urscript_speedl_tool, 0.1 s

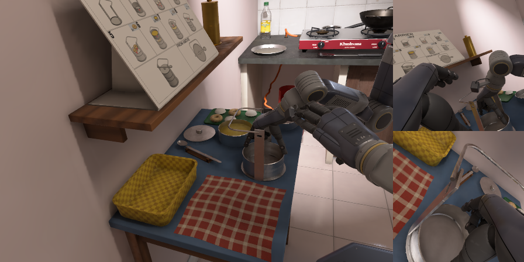R 162 506 736, -1 100 -1, -88 -1 47, 78, tips 15 -15 122, 15 108 123, 5 48 86, -11 44 85, -23 48 91. L 231 318 491, -5 64 77, 40 72 -57, 96, tips 15 12 123, 21 -106 124, 4 -106 125, -13 -107 122, -28 -104 102. Base. Camera 590, -5 50 87, 99 10 0

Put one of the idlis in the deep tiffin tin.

speedl(in_tool([0.000, 0.000, 0.000, 0.00, 0.00, 0.00]), a=5) # right
rq_move(64) # right
set_thumb([0.000, 0.000, 0.000]) # right
set_index([0.000, 0.000, 0.000]) # right
set_middle([0.004, -0.001, -0.018]) # right
set_ring([0.000, 0.002, 0.019]) # right
set_little([0.000, 0.000, 0.000]) # right
speedl(in_tool([0.000, 0.000, 0.000, 0.00, 0.00, 0.00]), a=5) # left
rq_move(0) # left
set_thumb([0.000, 0.000, 0.000]) # left
set_index([0.000, 0.000, 0.000]) # left
set_middle([0.000, 0.000, 0.000]) # left
set_ring([0.000, 0.000, 0.000]) # left
set_little([0.000, 0.000, 0.000]) # left
set_base([0.000, 0.000, 0.00])
